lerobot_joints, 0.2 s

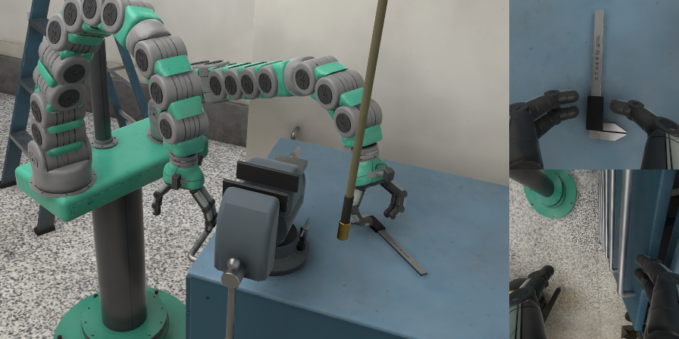R joints 9 6 -9 23 18 24 -32, 560 -217 101, 0 0 -100, 92 38 0, 118, tips 0 -68 145, 12 67 147, -12 67 147. L joints -8 23 -2 -1 0 29 76, 917 48 142, 45 -6 -89, -40 -91 -14, 39, tips 0 29 129, 12 -27 130, -12 -27 130. Camera 1395 -989 917, -54 66 -52, 75 66 6
{"right_j1.pos": 9.3, "right_j2.pos": 6.0, "right_j3.pos": -8.8, "right_j4.pos": 22.8, "right_j5.pos": 17.7, "right_j6.pos": 23.6, "right_j7.pos": -32.1, "right_grip.pos": 93, "right_thumb_x.pos": 0.0, "right_thumb_y.pos": -68.3, "right_thumb_z.pos": 145.3, "right_index_x.pos": 11.5, "right_index_y.pos": 66.6, "right_index_z.pos": 146.5, "right_middle_x.pos": -11.5, "right_middle_y.pos": 66.6, "right_middle_z.pos": 146.5, "left_j1.pos": -8.1, "left_j2.pos": 23.0, "left_j3.pos": -2.0, "left_j4.pos": -0.8, "left_j5.pos": -0.4, "left_j6.pos": 28.9, "left_j7.pos": 76.5, "left_grip.pos": 31, "left_thumb_x.pos": 0.0, "left_thumb_y.pos": 29.0, "left_thumb_z.pos": 129.4, "left_index_x.pos": 11.5, "left_index_y.pos": -27.3, "left_index_z.pos": 130.3, "left_middle_x.pos": -11.5, "left_middle_y.pos": -27.3, "left_middle_z.pos": 130.3}

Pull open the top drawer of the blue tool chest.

{"right_j1.pos": 8.7, "right_j2.pos": 6.3, "right_j3.pos": -8.7, "right_j4.pos": 23.4, "right_j5.pos": 17.8, "right_j6.pos": 22.5, "right_j7.pos": -32.3, "right_grip.pos": 94, "right_thumb_x.pos": 0.0, "right_thumb_y.pos": -68.1, "right_thumb_z.pos": 145.0, "right_index_x.pos": 11.5, "right_index_y.pos": 67.0, "right_index_z.pos": 146.4, "right_middle_x.pos": -11.5, "right_middle_y.pos": 67.0, "right_middle_z.pos": 146.4, "left_j1.pos": -8.1, "left_j2.pos": 22.7, "left_j3.pos": -2.1, "left_j4.pos": 0.4, "left_j5.pos": -0.3, "left_j6.pos": 27.7, "left_j7.pos": 76.5, "left_grip.pos": 31, "left_thumb_x.pos": 0.0, "left_thumb_y.pos": 29.2, "left_thumb_z.pos": 129.4, "left_index_x.pos": 11.5, "left_index_y.pos": -27.6, "left_index_z.pos": 130.4, "left_middle_x.pos": -11.5, "left_middle_y.pos": -27.6, "left_middle_z.pos": 130.4}
